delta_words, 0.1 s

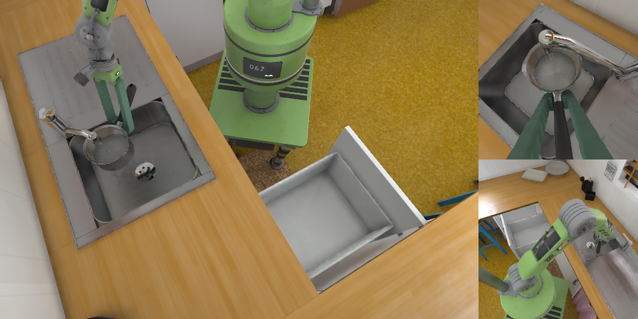R -397 825 485, -9 94 -32, -96 0 29, 20. Camera 1788, -1 92 40, 100 1 0

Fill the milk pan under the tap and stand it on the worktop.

R up 2 tipnear 1 close 19
